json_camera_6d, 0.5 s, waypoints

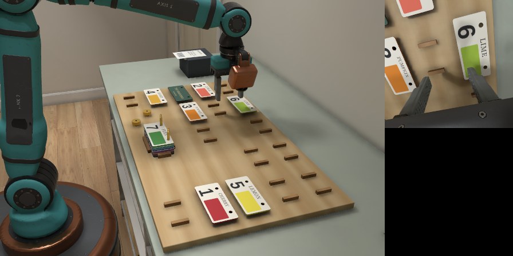R 111 -100 1173, 0 87 49, 96 -14 26, 62. Camera 565, 0 -87 -49
{"arm": {"position": [0.111, -0.100, 1.173], "rotation": [-0.294, -0.464, 0.836, 0.956, -0.141, 0.258], "gripper": 0.062}}

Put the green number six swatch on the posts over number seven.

{"arm": {"position": [0.154, -0.106, 1.214], "rotation": [-0.293, -0.468, 0.834, 0.956, -0.145, 0.255], "gripper": 0.062}}
